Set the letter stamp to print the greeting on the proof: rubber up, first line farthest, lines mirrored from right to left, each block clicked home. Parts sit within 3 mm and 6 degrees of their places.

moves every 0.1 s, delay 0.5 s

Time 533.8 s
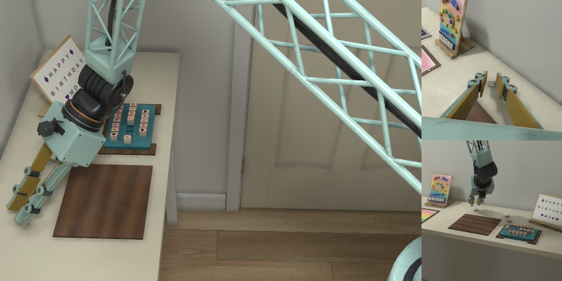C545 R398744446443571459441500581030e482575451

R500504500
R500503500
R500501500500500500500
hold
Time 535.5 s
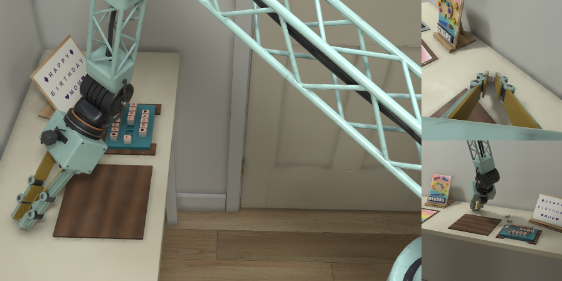C545 R399750446444571457439500579021e481580453

R515502512499481500500
R515500511499481500500
R515501511500481500500
R515501512500481500500
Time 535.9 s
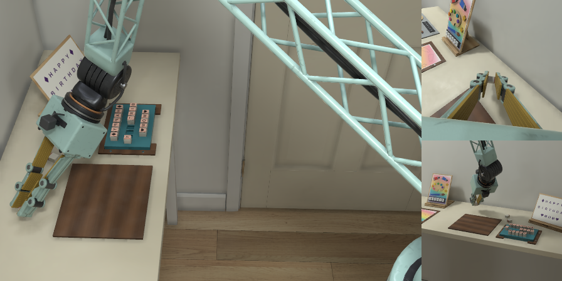C545 R401741448450571451430499571021e484576455

R515501512500481500500
R515501511500481499500
R515501510500481499500
R514501510500482500500
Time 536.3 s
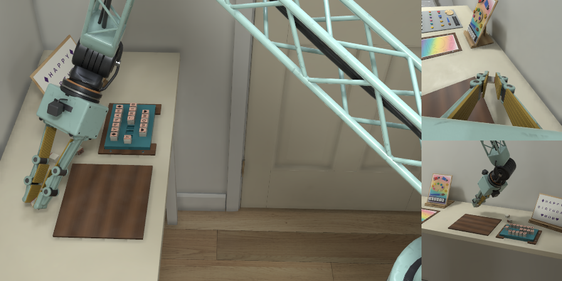C545 R408741453465571438413500549021e485584460

R514501511500482500500
R515501510500481500500
R514501510500481499500
R514501511500481499500
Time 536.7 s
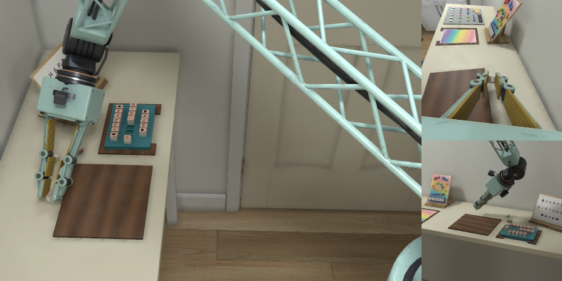C545 R413741458481571432403500526021e484591463

R515501511499480499500
R515500511499480499500
R514501510500481499500
R514500510500481499500
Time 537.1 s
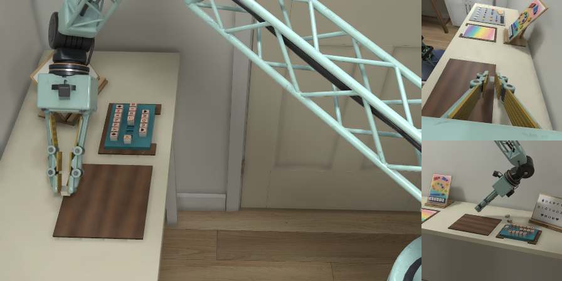C545 R420741462500571430400499499021e481599464

R514501510500480500500
R514501510500480500500
R514501510501480499500
R514501510501480499500
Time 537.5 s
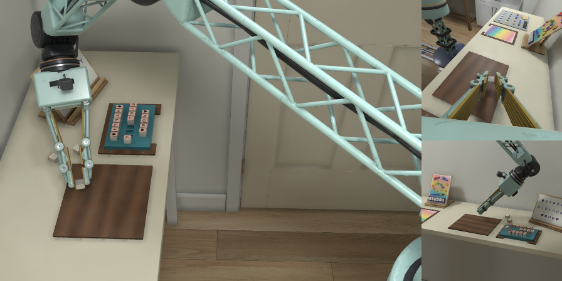C545 R426741468520571432404499472021e478608463

R514502510500481499500
R513506510500482499500
R511512508501484499500
R507515504501490499500
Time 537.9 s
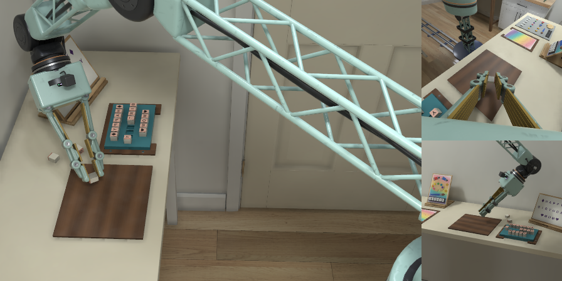C545 R433741472537571440415499447021e474613460

R502514500
R500509499
hold
R500500500500500501500
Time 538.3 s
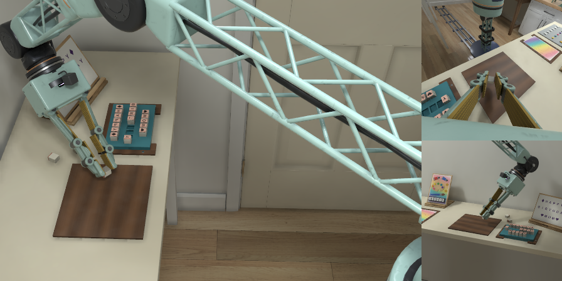C545 R439743478553571453435499424021e470617456

hold
R500501500
R500505500
R499508500
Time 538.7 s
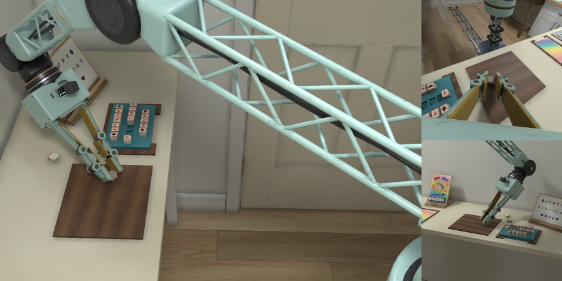C545 R441748478557570457439500420021e469620455

R499507500
R500503500500500500510
hold
R500500500
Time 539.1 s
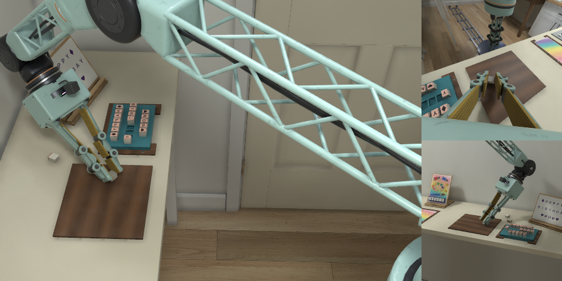C545 R441747478556571457439500420021e469619455

hold
R500499500
R500493500
R499486500501499501500
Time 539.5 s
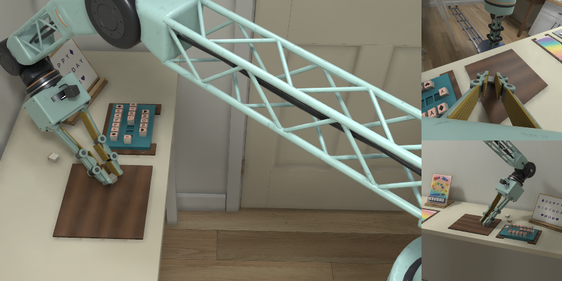C545 R440750478556570457439500420021e468622455

R498481501502496503500
R497481501504493506500
R496488502506490509500
R495495502507487511500
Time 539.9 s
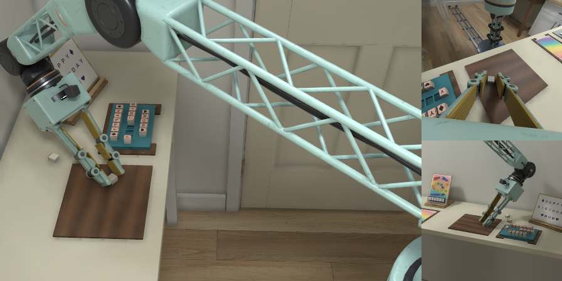C545 R441750478556571457439500421031e469621455

R494500502507486512500
R493499502507486513500
R494499502506486514500
R494499502505486514497
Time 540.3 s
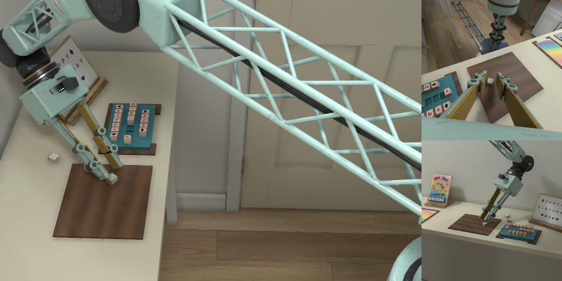C545 R440743479555574462444499417031e469611453

R494499502505486514500
R493499502504486514500
R493499502503486515500
R494500503502486514500
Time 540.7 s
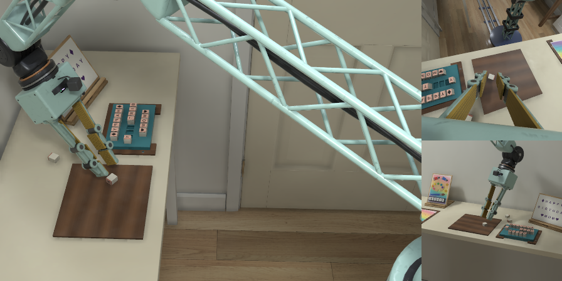C545 R438742480547586479461499408031e469592446

R495499502501485512500
R495500500500484510500
R497500499500482505500
R499500498500482500497
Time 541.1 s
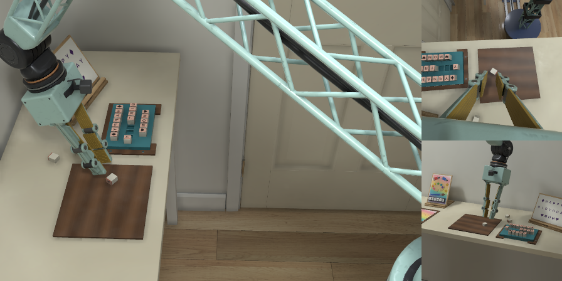C545 R435742480532594493481500402028e473576440

R500500497501483495500
R503500496502484491500
R504500496504485488500
R504501496506487486500
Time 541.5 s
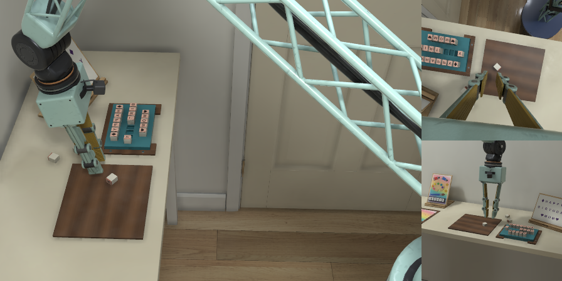C545 R433743481515599501507500400028e478565438

R504500496507488485500
R504500495508488485500
R504500496509488485500
R504500495510488486500
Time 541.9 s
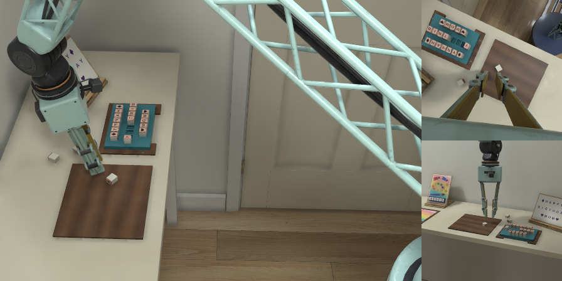C545 R433742480522597507532500405025e474567434

R504500496510487486500
R505500496511487487500
R504500496512488487500
R504499495512488488500
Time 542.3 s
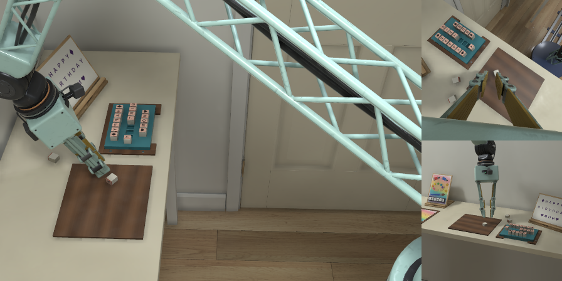C545 R435742478536591519547499412025e467572427

R504500495512487488500
R504500496513488489500
R503501496511491492500
R502503498508494494500
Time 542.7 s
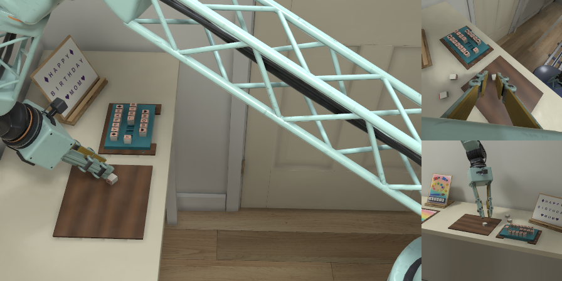C545 R437743476548578540565500424025e456580414

R502503499
R500504500502499499500
R500503501
hold
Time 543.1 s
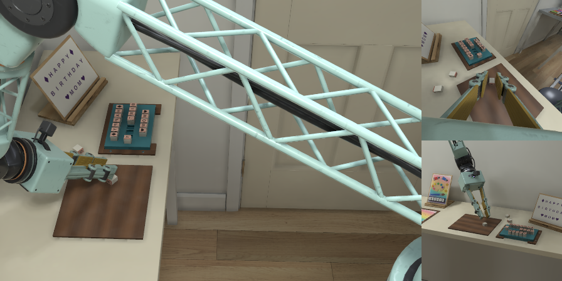C545 R438743474550563560577500436025e450587404

hold
hold
R501507500500499500503
R501515499500498500503
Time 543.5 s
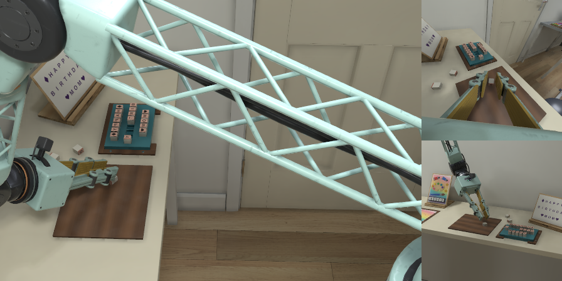C545 R439744474550558565579500439025e448590402

R501516499500499500503
R500511499
R500506500
R500503500
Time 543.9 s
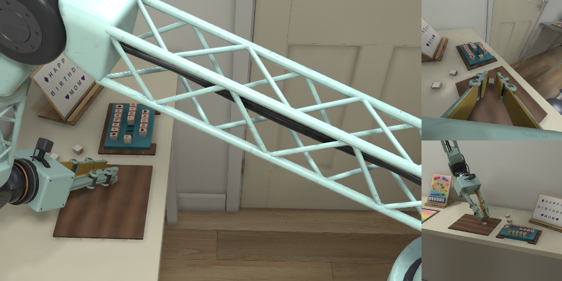C545 R439744474550557565580500439025e448590402

hold
R500500500499499500481
hold
R500500500500500500500
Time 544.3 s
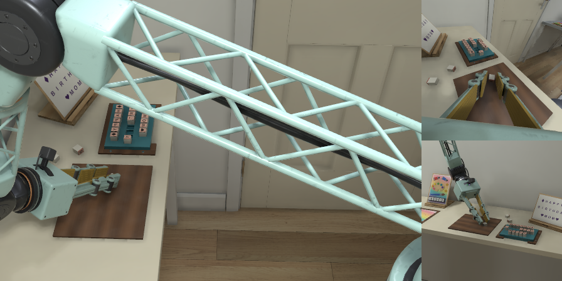C545 R439750473549557566580500440028e447595402

hold
hold
hold
R500499500
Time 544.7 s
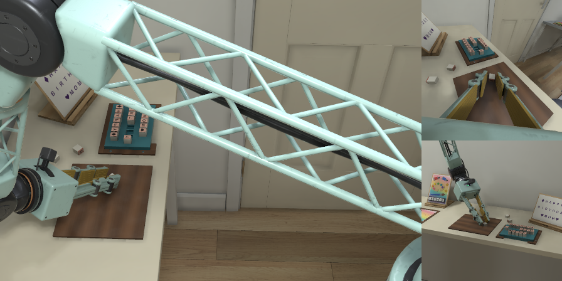C545 R439750474548558566581500441028e447595403

R500493500
R500486500
R501481501496500503500
R502480502493499505500
R504486503488498508500
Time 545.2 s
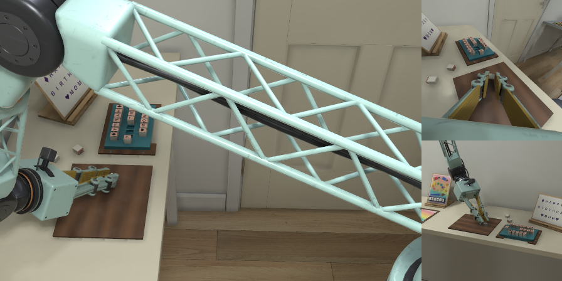C545 R439750474549558566580500441017e447595403

R504495504485498510500
R504499505483498511500
R504500504482498511500
R505500504482497511500
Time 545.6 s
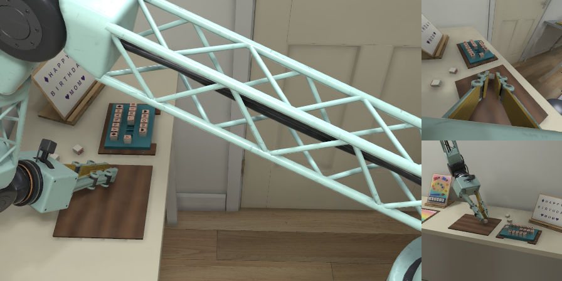C545 R439743474546562564581500442017e450585403

R505501504482497511500
R505500504482497510500
R505499504482497510500
R505500504482498510500
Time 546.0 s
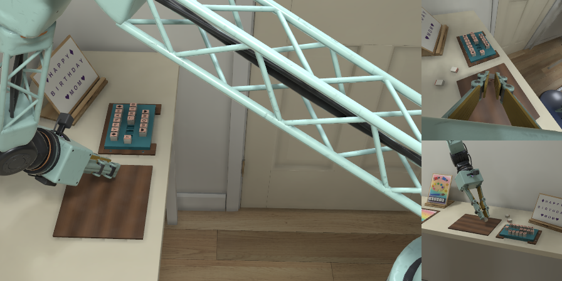C545 R441742475533580551584500445017e461569412

R504500504483498509500
R503501504485498508500
R503500504486498508500
R503500504487498508500
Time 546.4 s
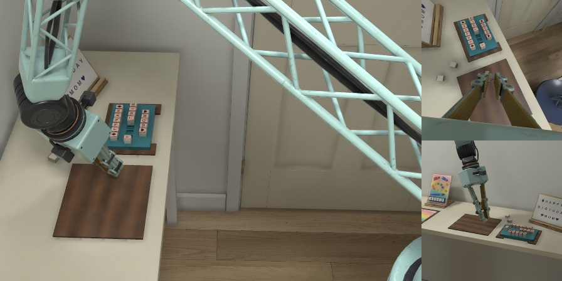C545 R443742477519593531586499450017e474558424

R503500504487498507500
R503500503486498507500
R503500503485497507500
R504500503483497509500
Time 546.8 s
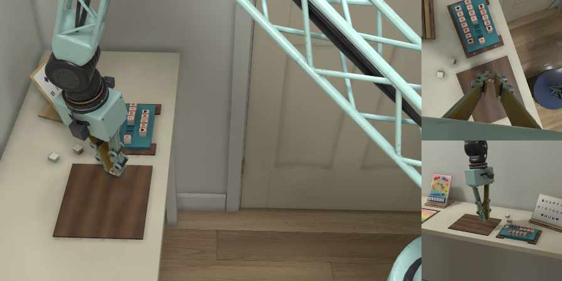C545 R445742478507599511588499452017e484554436

R503501504482497509500
R503500504481497509500
R503500503481497509500
R504500504481498509500
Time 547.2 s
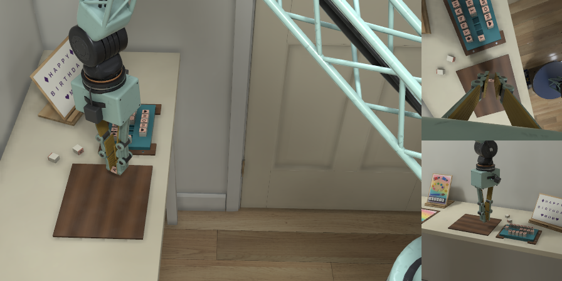C545 R447742479498600493590499456017e492555447

R504503504481498509500
R503509503482498508500
R503514502486498506500
R501515501493499504500
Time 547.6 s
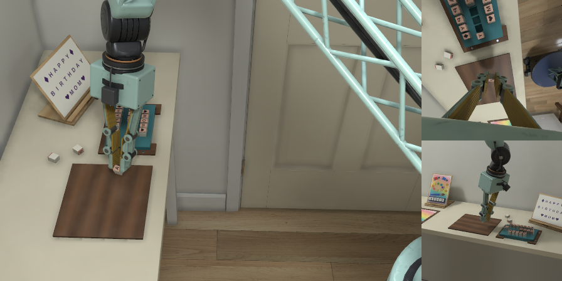C545 R448742481489595472592499460017e498559457

R500512500
hold
hold
hold
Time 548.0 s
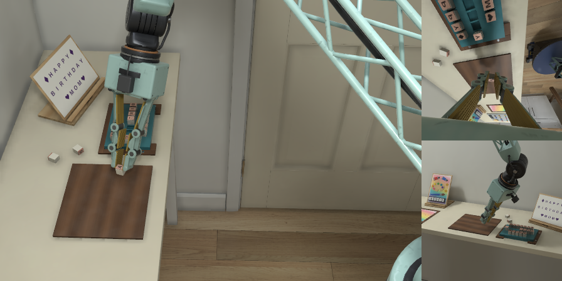C545 R450744482481583448593499464017e506576474

hold
R500504499
R500507499
R500507500
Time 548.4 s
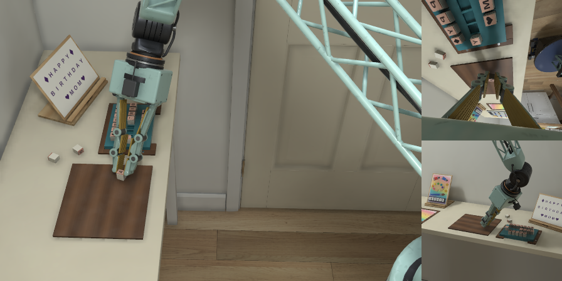C545 R450747483479582446593500464017e506579476

R500503500500500500510
hold
R500501500
hold
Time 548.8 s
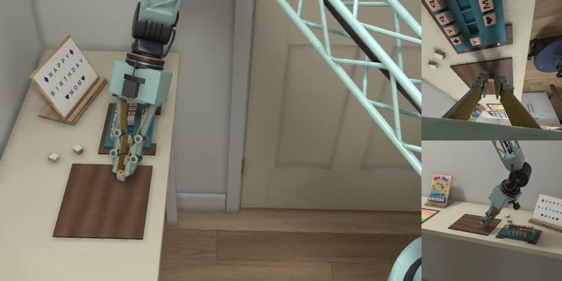C545 R450748482479582446593500464017e506579476

R500500500
hold
hold
R500500500503500499500
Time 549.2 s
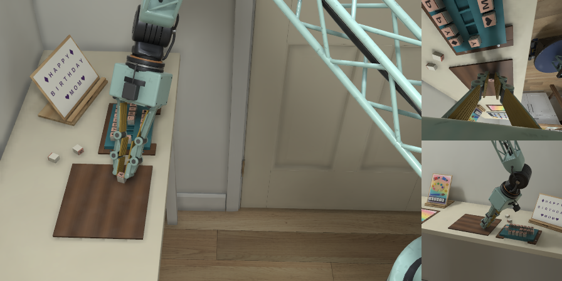C545 R450750482479582446593500464027e505581477

R500499499506500498500
R499497497511500496500
R499497497514500494500
R499496497516500493500
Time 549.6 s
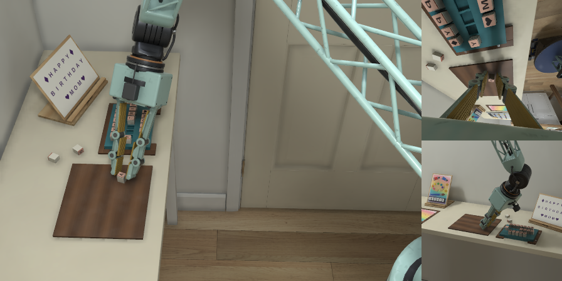C545 R450750482479582446593500464027e505581477

R499497498517500493500
R498498498517500493500
R498499497517500493500
R499500497517499492500
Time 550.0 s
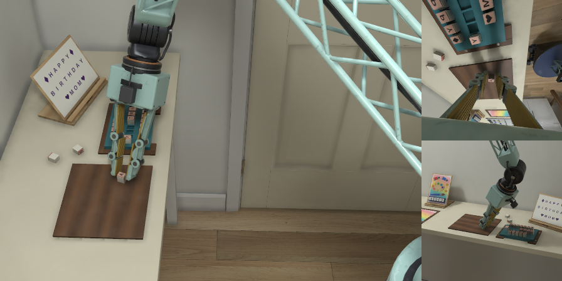C545 R450749482482588455593500464027e503576473

R499499497517499493500
R498499498514500494500
R498500498510500496500
R499501499
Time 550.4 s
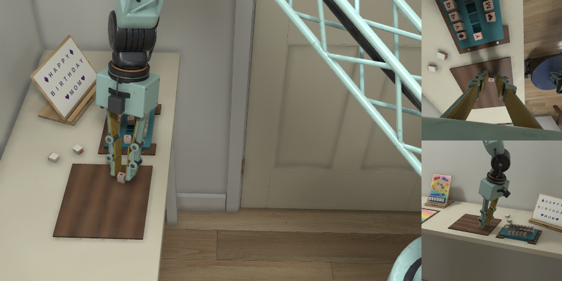C545 R449748480491597479593500463027e496562457

R500502500
hold
hold
hold
